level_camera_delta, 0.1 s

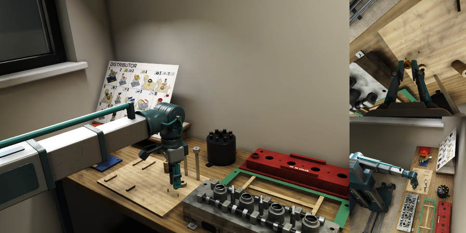R -41 523 827, 0 100 0, -37 0 93, 18. Base. Camera 587, -3 34 94, 100 8 0

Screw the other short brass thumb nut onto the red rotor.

R464449533500455500491
